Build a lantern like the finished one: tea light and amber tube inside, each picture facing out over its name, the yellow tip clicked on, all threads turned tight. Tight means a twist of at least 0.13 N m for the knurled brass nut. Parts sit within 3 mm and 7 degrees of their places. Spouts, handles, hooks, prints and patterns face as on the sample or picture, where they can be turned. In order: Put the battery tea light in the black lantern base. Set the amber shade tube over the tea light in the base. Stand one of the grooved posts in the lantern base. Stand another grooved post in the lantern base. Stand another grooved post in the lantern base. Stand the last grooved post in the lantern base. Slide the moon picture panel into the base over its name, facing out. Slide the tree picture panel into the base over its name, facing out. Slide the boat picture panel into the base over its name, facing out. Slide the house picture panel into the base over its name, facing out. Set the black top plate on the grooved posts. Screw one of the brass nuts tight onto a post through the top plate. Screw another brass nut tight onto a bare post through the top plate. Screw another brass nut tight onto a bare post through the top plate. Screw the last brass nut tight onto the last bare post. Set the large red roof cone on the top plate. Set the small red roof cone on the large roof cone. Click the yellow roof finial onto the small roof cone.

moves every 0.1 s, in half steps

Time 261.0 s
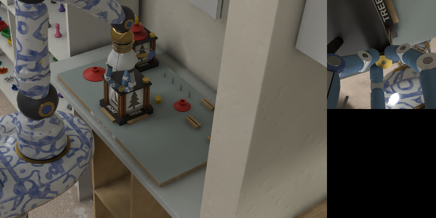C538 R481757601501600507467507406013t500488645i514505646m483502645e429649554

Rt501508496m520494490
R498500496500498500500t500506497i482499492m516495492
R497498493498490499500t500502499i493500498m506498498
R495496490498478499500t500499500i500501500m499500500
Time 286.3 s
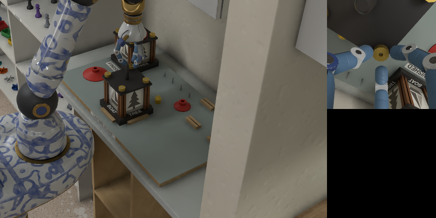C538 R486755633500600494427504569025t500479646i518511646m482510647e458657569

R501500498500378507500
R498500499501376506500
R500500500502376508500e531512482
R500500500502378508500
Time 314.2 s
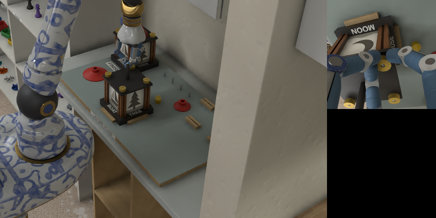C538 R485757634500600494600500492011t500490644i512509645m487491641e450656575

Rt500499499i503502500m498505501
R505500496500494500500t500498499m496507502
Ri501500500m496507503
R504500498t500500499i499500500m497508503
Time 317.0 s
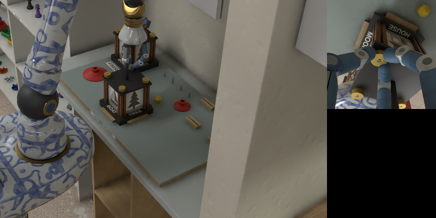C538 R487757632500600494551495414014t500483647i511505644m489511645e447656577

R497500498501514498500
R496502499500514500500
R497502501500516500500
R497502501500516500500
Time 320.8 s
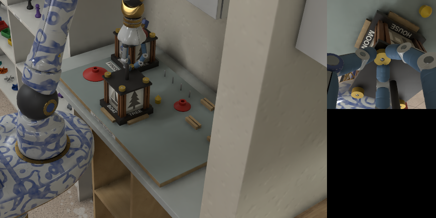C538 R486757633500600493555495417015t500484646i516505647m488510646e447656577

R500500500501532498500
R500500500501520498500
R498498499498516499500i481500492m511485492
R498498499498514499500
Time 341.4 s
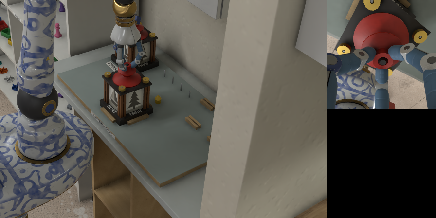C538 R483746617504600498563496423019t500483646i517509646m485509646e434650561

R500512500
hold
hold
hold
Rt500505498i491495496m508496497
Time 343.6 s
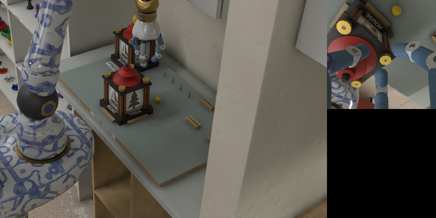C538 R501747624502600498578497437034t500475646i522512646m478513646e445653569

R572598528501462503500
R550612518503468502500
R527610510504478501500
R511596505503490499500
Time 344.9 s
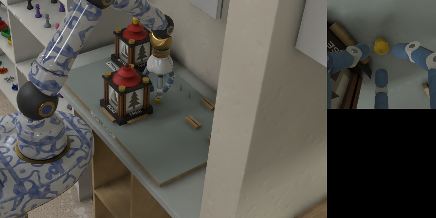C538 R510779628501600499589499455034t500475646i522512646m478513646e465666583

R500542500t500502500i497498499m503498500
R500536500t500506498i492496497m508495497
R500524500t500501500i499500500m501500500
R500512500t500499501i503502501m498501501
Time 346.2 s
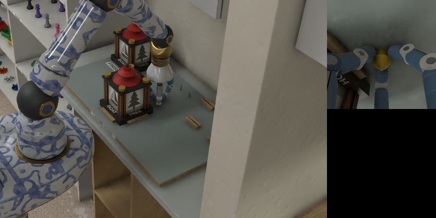C538 R510788628501600499589499455019t500483647i515509647m485509648e468669586

Rt500501500i499499500m502498499
Rt500505497i494496496m507495495
Rt500509495i488493493m512492492
Rt500512494i485492491m515491491
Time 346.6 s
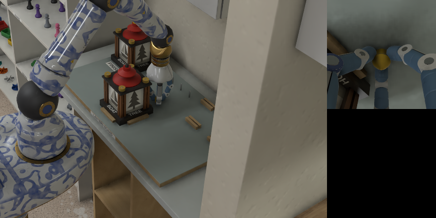C538 R510788628501600499589499455016t500484647i514508647m486508647e468669585

Ri486493492
R500494500
R500484500i487493493
R498462499
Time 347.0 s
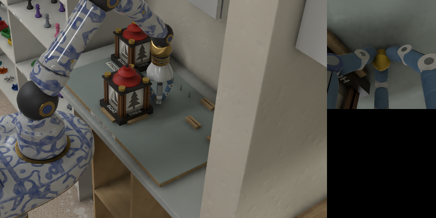C538 R510787628501600499589499455015t500484646i514507646m487508646e468669585

R497438498500498500500
R492412495500496500500
R486394493500494500500
R475384491500492500500
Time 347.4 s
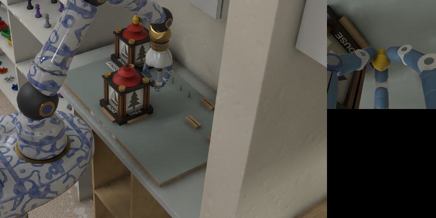C538 R509770627502600500590498457015t500484646i514507646m487508646e460662579

R464384486499492502500
R448390480499492502500
R437398476499492502500
R429416470499494502500
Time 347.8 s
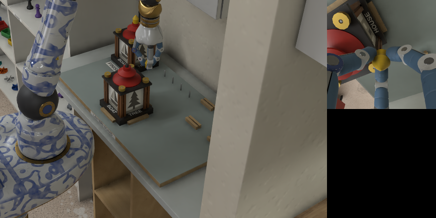C538 R499747623502600500593499462015t500484646i514507646m487508646e446653568

R425436468499496502500
R432462472
R445482478499498502500
R467502488
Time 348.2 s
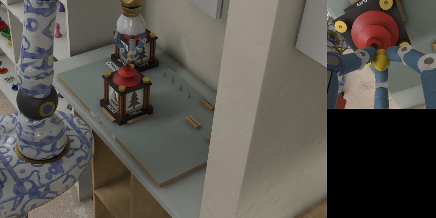C538 R487738618502600500593499464015t500484646i514507646m487508646e434650559

R486512496
hold
R500504500
hold
Ri487494494m513491493
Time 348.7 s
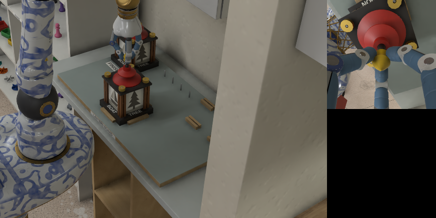C538 R484739617501600500593499464015t500484646i514507646m487508646e433649559

hold
R500504500501500503500
R500508500501500506500
R503510499501500506500
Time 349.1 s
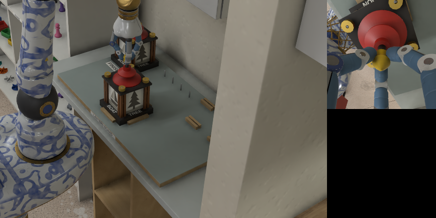C538 R483740617500600500593501464015t500484646i513508646m486507647e434650559

R501512498501500506500
R500512500
R500512500
R500510500
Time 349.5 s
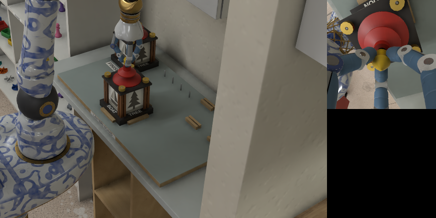C538 R484743617496600501593504464015t500484646i513508646m486507647e435650560

R500510500
R500508500
R500506500
R500504500
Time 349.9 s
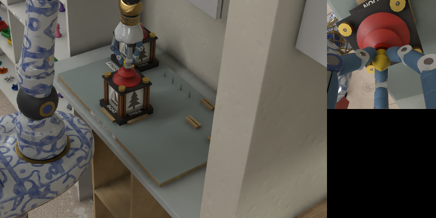C538 R484744617496600501593504464015t500484646i513508646m486507647e436650560

hold
hold
Rt500506498i494496497m507495497
R500500500499500497500t500500501i500500501m501500500
R500494500499500494500t500499500i501501500m499500500
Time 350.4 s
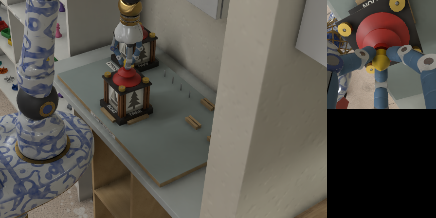C538 R484744617498600501593502464017t500483647i514508647m485508647e436650560

R500488500498500492500t500499500i501501500m499501500
R500484500t500498499i501501499m498501499
R498482499t500497499i502501499m498501499
Rt500496499i503502499m497502499
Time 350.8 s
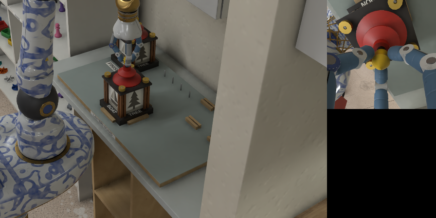C538 R484742617501600500593499464021t500481647i515509646m484509647e434650559

Rt500498500i503502500m497502500
Rt500499500
hold
Rt500502500i499499500m502499500
Rt500504500i497498500m504498500
Rt500504500
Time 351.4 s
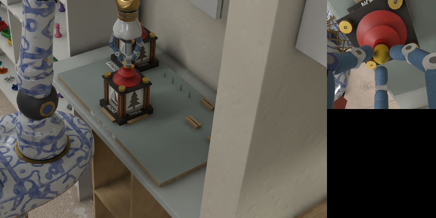C538 R484741617501600500593499464023t500481646i517510646m482510647e433650559

Rt500504500i497498500m504498500
Rt500504500i496498500m504498500
Rt500504500m504498500
Rt500504500i496498500m504498500
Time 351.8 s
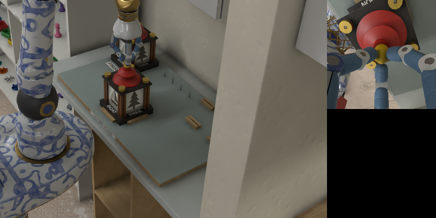C538 R484741617501600500593499464014t500485647i513508647m487508647e433650559

R500502500t500501500i499500500m501499500
R500508500t500505497i493496496m507496495
R500514500
R500516500m507496496
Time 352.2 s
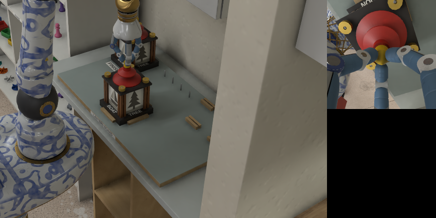C538 R484742617501600500593499464012t500486646i512507646m487507645e434650559

R500516500i495497497
R500518500i495497498
R502518501
R502520501
hold
R502522501
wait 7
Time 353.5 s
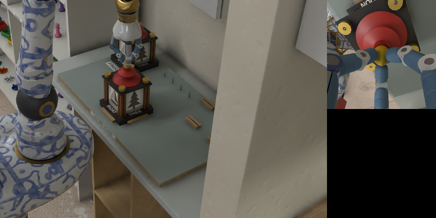C538 R484742617501600501593499464012t500486645i512507645m487507645e434650559

hold
R502524501
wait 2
R500510500
R500502500
R500500500
hold
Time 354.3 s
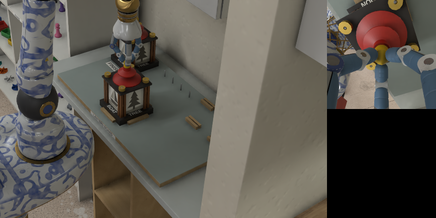C538 R484742617501600500593499464013t500486646i512507646m487507646e434650559

Ri494496497
hold
Rt500503499i496497498m505497498
Rt500501499i499499499m502499499
R500500500t500499500i501500500m499500500
R500496500t500499500i501501500m499501500
R500490500t500498500i502501500m498501500
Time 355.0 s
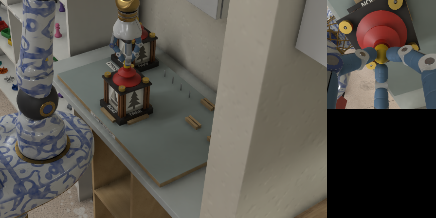C538 R484741617501600500593499464015t500485646i513508646m486508646e434650559

R500476500t500497500i502501500m498501500
R499462497t500493500i506504500m494504500
R490452486t500487501i511506501m489506501
R475450472t500483501i515509501m485509501
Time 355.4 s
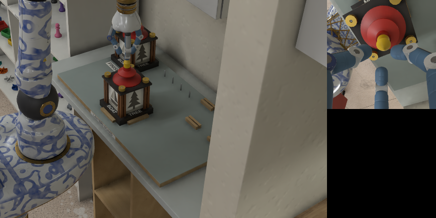C538 R483734616501600500593499464028t500478646i519511646m481511646e431649557

R457460453t500482500i517510500m483509500
R447474439t500485500i514508500m486508500
R447488439
R455500449
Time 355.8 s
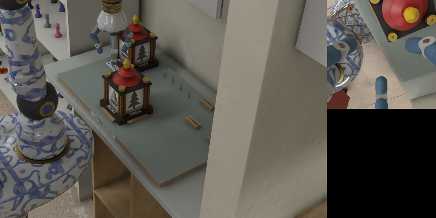C538 R472728603501600501593499464068t500458647i536521646m464521647e418649546

R471508467
R483510482
hold
hold
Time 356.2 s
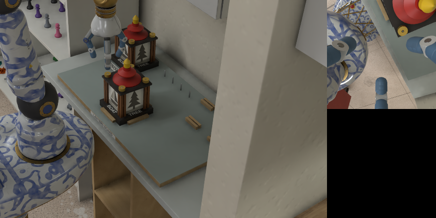C538 R469730600501600501593500464070t500457647i537522646m463521647e414650542

R500500500
hold
hold
hold
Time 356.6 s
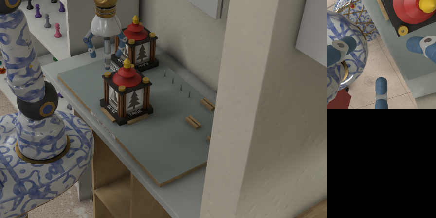C538 R469730600500600500593500464070t500457647i537522646m463521647e414650542

hold
hold
hold
hold
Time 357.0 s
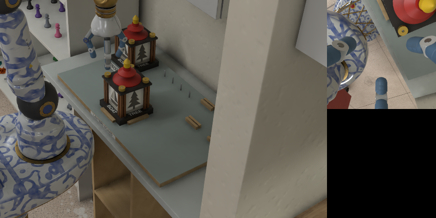C538 R469730600500600500593500464070t500457647i537522646m463521647e414650542

done
